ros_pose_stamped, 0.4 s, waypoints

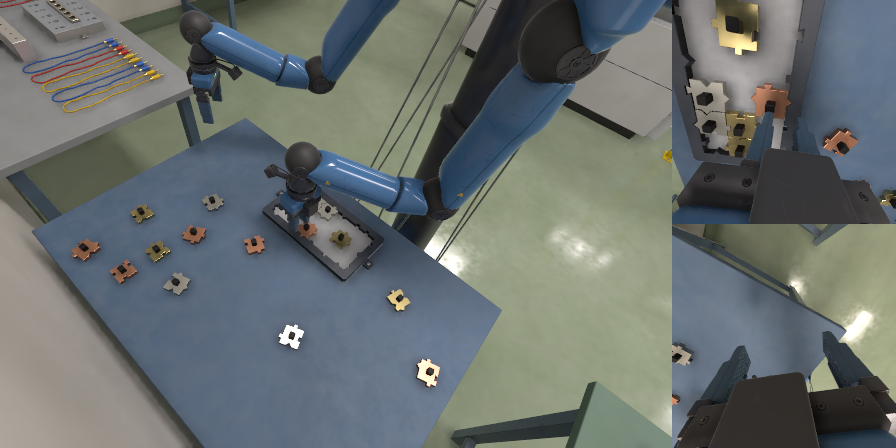R 511 -370 128, 0 0 -100, -44 -90 0, 94. L 394 50 61, 0 0 -100, 93 38 0, 28. Base. Camera 594 519 791, -32 -48 -81, -91 40 12
right_pose: {position: {x: 0.5115, y: -0.3700, z: 0.1279}, orientation: {x: -0.974, y: 0.225, z: 0.002, w: 0.001}}
right_gripper: {position: 0.0940}
left_pose: {position: {x: 0.3945, y: 0.0500, z: 0.0615}, orientation: {x: 0.558, y: 0.830, z: -0.001, w: 0.000}}
left_gripper: {position: 0.0276}
base: {forward: 0.0000, left: 0.0000, turn_left: 0.000}

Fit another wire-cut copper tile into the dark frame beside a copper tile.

right_pose: {position: {x: 0.5124, y: -0.3702, z: 0.1273}, orientation: {x: -0.974, y: 0.225, z: 0.003, w: 0.001}}
left_pose: {position: {x: 0.5097, y: 0.0469, z: 0.0584}, orientation: {x: 0.694, y: 0.720, z: 0.002, w: 0.000}}
base: {forward: 0.0001, left: 0.0002, turn_left: 0.000}
